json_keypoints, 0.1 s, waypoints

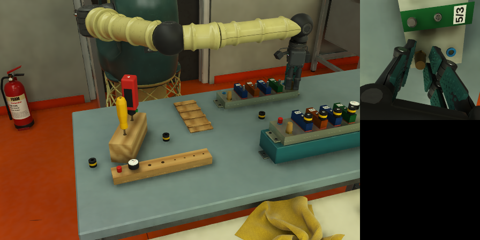R 591 474 57, -1 0 -100, -91 42 1, 24. Base. Camera 1681 -320 677, -82 25 -52, 30 95 -2
{"arm": {"points": [592.1, 473.6, 177.5, 611.6, 464.5, 57.3, 571.4, 483.2, 57.6]}, "base": [0.0, 0.0, 0.000]}

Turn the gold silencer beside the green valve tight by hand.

{"arm": {"points": [591.8, 473.8, 177.7, 600.9, 471.0, 57.7, 581.3, 476.8, 57.8]}, "base": [-0.2, 0.0, 0.001]}
